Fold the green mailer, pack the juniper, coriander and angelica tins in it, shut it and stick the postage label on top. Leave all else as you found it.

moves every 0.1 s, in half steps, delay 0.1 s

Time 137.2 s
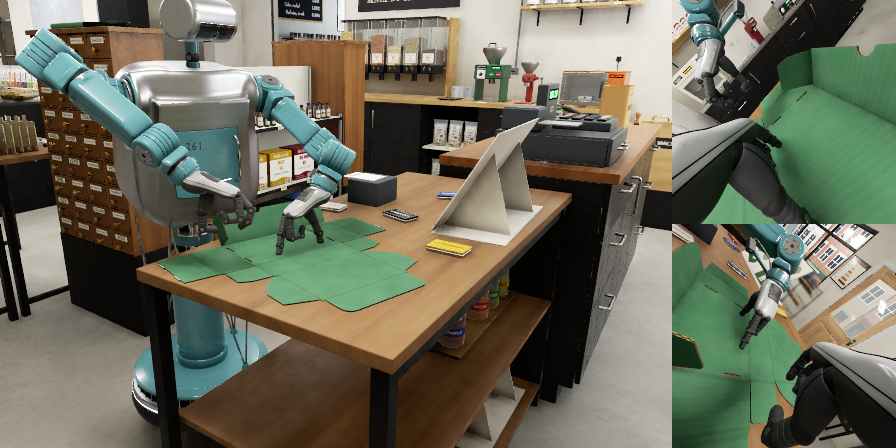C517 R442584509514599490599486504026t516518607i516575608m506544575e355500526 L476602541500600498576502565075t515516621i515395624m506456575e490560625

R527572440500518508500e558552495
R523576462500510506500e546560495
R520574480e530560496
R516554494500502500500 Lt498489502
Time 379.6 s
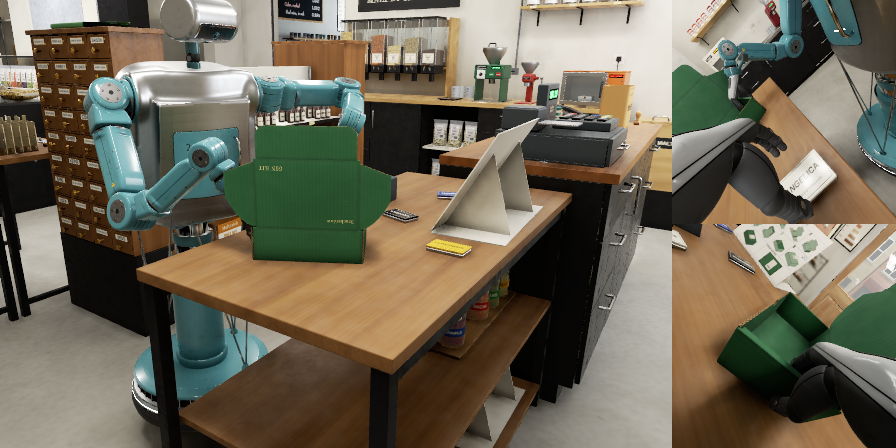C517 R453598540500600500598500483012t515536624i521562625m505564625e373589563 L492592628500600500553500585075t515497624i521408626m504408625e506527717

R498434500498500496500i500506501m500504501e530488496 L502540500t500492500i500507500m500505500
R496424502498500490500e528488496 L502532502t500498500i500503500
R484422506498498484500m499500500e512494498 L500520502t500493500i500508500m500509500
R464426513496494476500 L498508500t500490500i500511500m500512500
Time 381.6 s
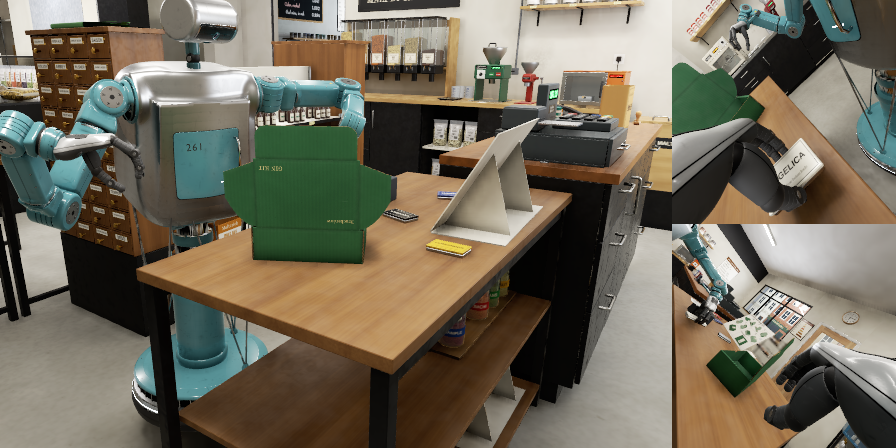C517 R390557513560580508579440510033t515523625i521571626m504571625e331584553 L492592628501600499553500585048t515484624i521421625m504421625e506528717

R439486443500494490500 L500426500
R468492473 L500462500
R494500494 L500492500
hold
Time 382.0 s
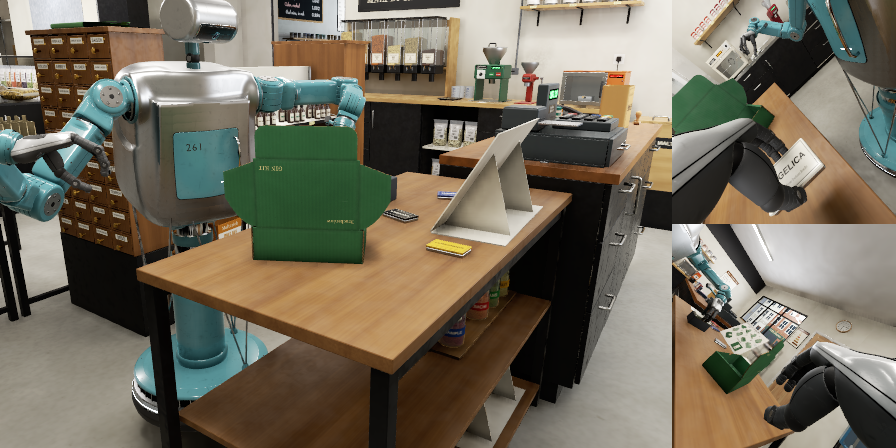C517 R380555504564576511575435513033t515523625i521571626m504571625e324576548 L492580629501600500553500585048t515484624i521421625m504421625e505525719

hold
L491492458502494500500
L481486418502486500500
L476482398500482500500
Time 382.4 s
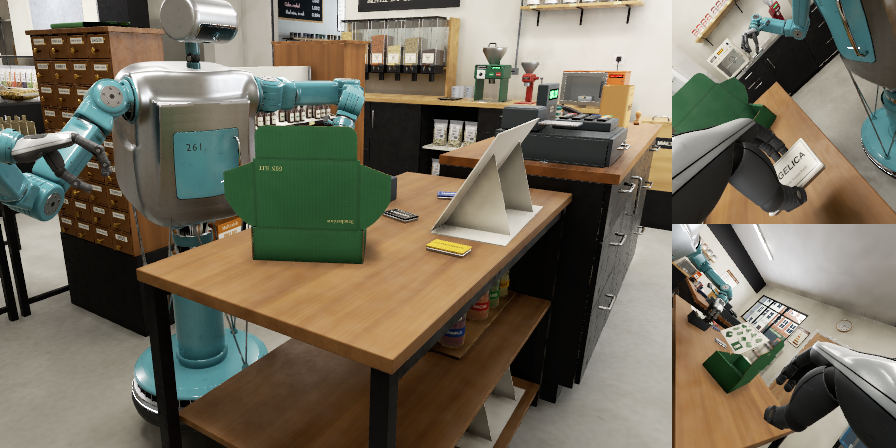C517 R380555504564576510575435513033t515523625i521571626m504571625e324576548 L491579623500600500551499586048t515484624i521421625m504421625e506526716

L476482400498482500500e544508405
L476482400498482500500
L476482398500482500500
L476486398500484500500
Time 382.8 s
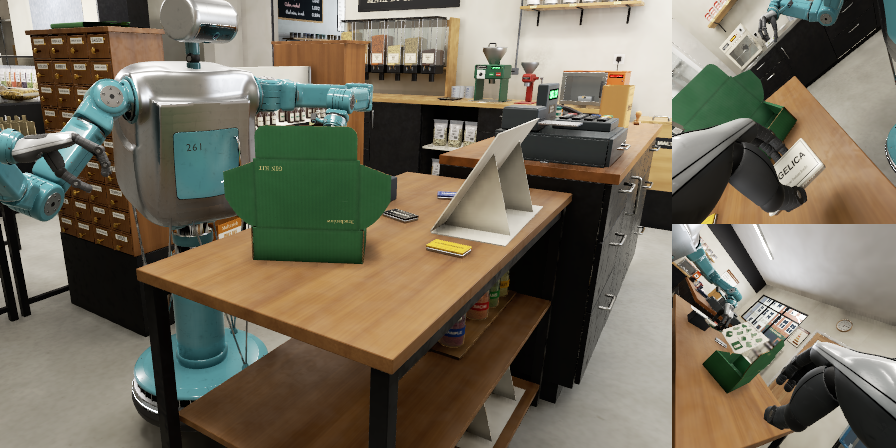C517 R380555504564576510575436513033t515523625i521571626m504571625e324576548 L487576605500600500541499591048t515484624i521421625m504421625e516529695

L476488398498484500500
L476494400498484500500
L476498398498484500500
L476502398498486500500
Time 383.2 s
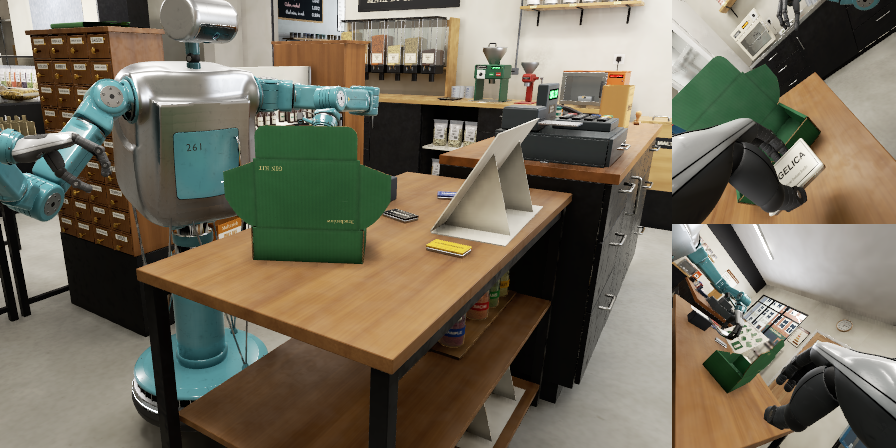C517 R380555504564576510575436513033t515523625i521571626m504571625e324576548 L481573581500600501529499596048t515484624i521421625m504421625e519530672

L476504398498486500500e480498396
L476504398500486498500
L478504400500486498500
L478508402498486500500
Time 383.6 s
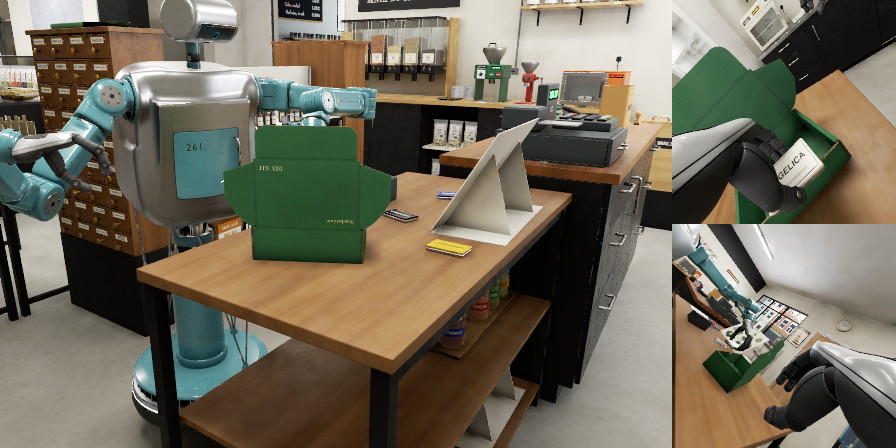C517 R380555504564576510575436513033t515523625i521571626m504571625e324576548 L475574560500600501519499598048t515484624i521421625m504421625e515530650

L479516410498486500500
L485538432498490498500
L491562456498494498500
L496586480e484538486
